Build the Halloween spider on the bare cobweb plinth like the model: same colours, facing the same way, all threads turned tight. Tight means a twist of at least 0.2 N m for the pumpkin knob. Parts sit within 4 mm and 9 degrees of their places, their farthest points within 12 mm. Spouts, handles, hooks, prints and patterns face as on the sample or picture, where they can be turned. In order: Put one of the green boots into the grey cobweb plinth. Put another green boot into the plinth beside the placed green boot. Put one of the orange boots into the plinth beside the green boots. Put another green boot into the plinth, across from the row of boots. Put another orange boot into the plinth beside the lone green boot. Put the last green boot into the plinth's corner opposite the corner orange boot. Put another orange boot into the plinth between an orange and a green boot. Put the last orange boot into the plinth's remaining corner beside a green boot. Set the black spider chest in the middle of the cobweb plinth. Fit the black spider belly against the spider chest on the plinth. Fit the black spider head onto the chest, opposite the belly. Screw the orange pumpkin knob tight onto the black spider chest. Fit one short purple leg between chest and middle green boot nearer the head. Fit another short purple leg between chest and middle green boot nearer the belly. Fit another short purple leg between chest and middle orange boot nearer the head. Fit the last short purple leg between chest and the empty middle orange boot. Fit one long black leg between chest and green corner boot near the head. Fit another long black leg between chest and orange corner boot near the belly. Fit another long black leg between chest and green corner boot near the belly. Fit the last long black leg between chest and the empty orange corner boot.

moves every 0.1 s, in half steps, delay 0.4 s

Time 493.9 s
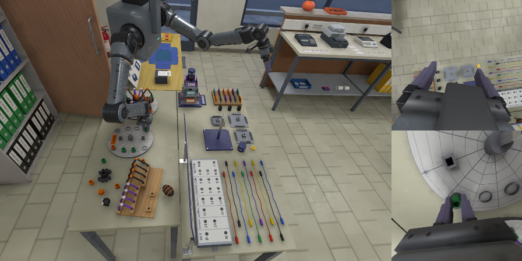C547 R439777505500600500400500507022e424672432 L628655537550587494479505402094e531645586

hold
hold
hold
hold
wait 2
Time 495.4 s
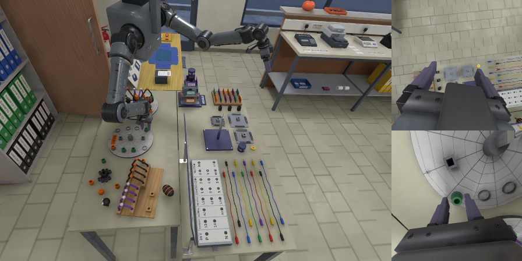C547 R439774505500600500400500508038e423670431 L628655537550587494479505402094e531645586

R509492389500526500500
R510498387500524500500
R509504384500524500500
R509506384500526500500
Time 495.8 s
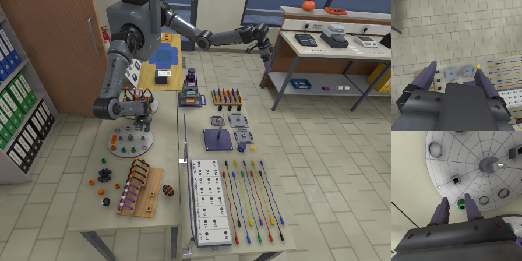C547 R440767491500600500402500518038e419657424 L628655537550587494479505402094e531645586

R510510393500524500500
R508514403500522500500
R506518422500518500500
R506522441498514499500
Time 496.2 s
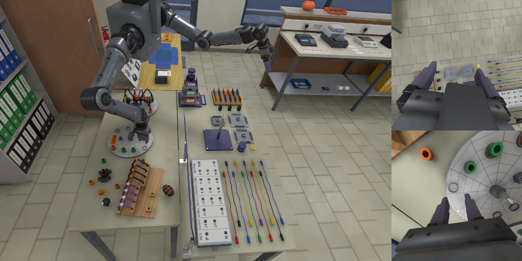C547 R442766466500600500407500537038e414641419 L628655537550587494479505402094e531645586

R503522467498508499500
R501518485500504500500
R499510496
hold
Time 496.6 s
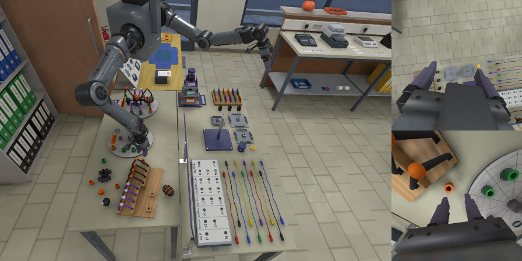C547 R444769444500600500415500552038e412635418 L628655537550587494479505402094e531645586

hold
R500500500
hold
R500504500
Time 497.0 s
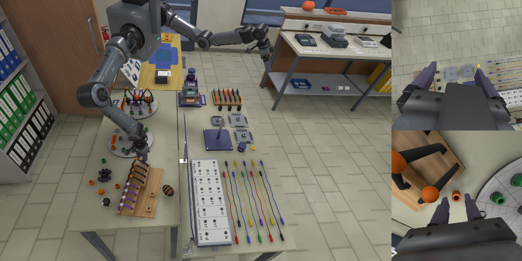C547 R444773439500600500417500556038e413637418 L628655537550587494479505402094e531645586

R502510501
R502520501
R502530501
R500530500
R500524500
R500514500
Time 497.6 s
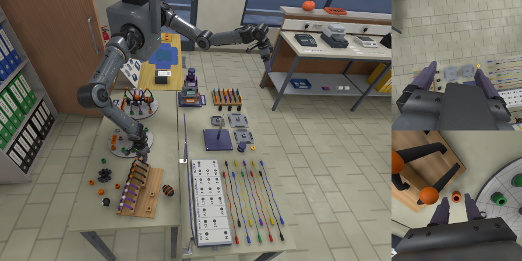C547 R444774439500600500417500556038e413638418 L628655537550587494479505402094e531645586

R500506500
hold
hold
hold
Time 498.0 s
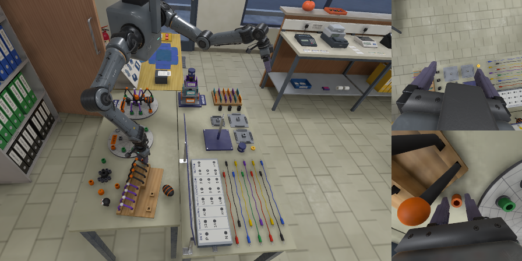C547 R445780439500600500417500556038e415643419 L628655537550587494479505402094e531645586

R500500500500502500462
hold
R500500500500500500500
hold
hold
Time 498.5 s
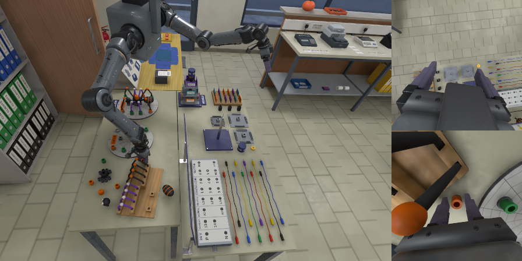C547 R445781439500600500417500556038e415644419 L628655537550587494479505402094e531645586

hold
hold
hold
R500488500
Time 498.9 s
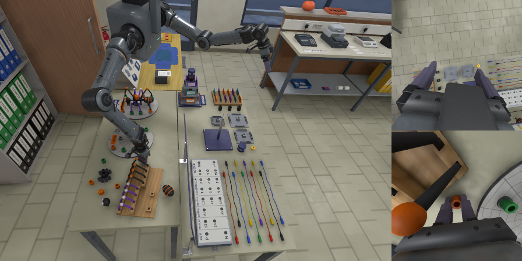C547 R445781439500600500417500556023e415644419 L628655537550587494479505402094e531645586

R498476506
R492468523
R486466546
R476466570
R469468589
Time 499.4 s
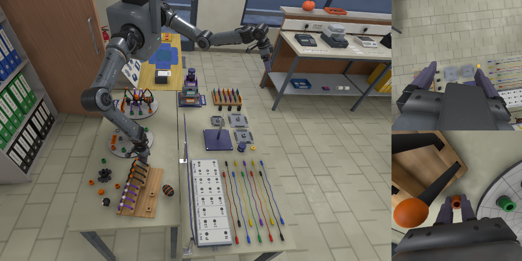C547 R445779440500600500417500556023e415643419 L628655537550587494479505402094e531645586

R467474601
R467478607e503520503
R464482608
R464486608
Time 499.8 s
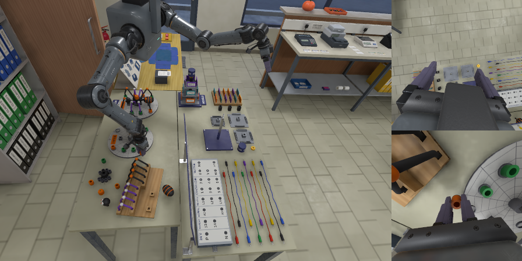C547 R440772452500600500417500556023e413639418 L628655537550587494479505402094e531645586

R462492609
R464500608
R466508603
R468516592
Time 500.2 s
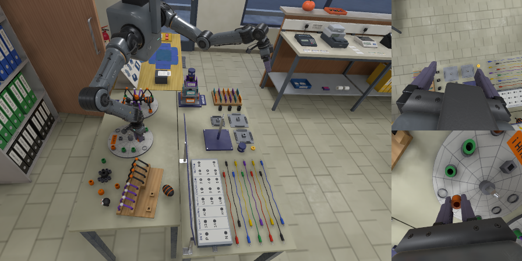C547 R433767475500600500417500556023e413643419 L628655537550587494479505402094e532645586

R475526572
R483534549
R493532527
R498526512
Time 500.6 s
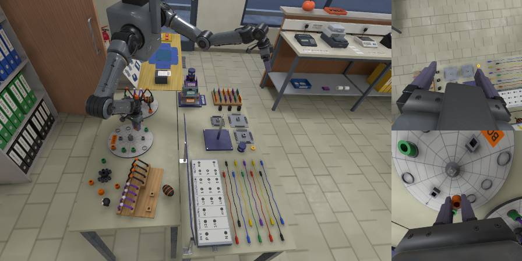C547 R425768499500600500417500556023e412658425 L628655537550587494479505402094e532645586

R499514502
hold
hold
R500500500
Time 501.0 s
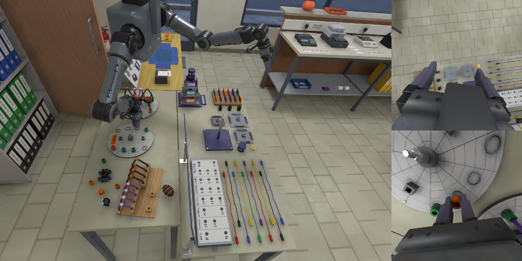C547 R422774508500600500417500556023e412670433 L628655537550587494479505402094e532645586

Re508500501
R500506500
R500512500
R500514500
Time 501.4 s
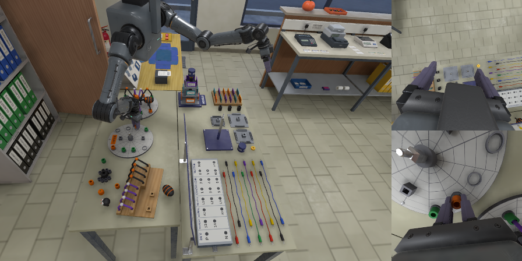C547 R421775508500600500417500556023e412671433 L628655537550587494479505402094e532645586

R500512500
hold
R500502500
hold
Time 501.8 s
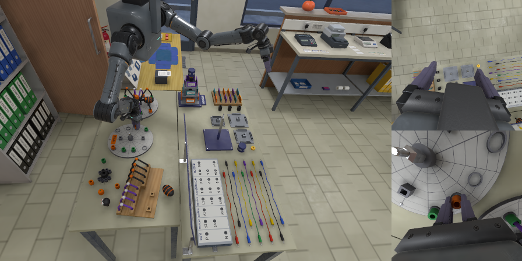C547 R421777509500600500417500556023e413672434 L628655537550587494479505402094e531645586

hold
R500502500500500500516
hold
R500500500
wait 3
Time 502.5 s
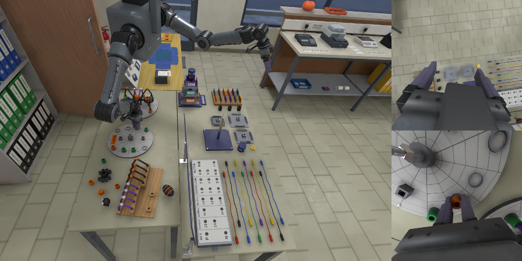C547 R421778509500600500417500556023e414673434 L628655537550587494479505402094e531645586

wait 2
R500488500
R500476500
R495466496
R485458488
